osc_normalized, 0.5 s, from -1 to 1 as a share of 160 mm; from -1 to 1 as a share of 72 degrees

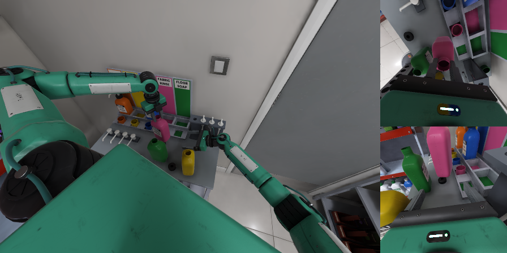R 476 298 106, -27 91 -30, 96 29 0, 100. L 436 457 232, 0 0 -100, 96 -27 0, 31. Base. Camera 119 46 739, 54 35 -76, 55 -84 0

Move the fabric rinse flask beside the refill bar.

[0.000, 0.000, 0.000, 0.000, 0.000, 0.000, -0.82, 0.119, -0.464, -0.170, 0.001, 0.002, 0.213, 0.54, 0.000, 0.000, 0.000]
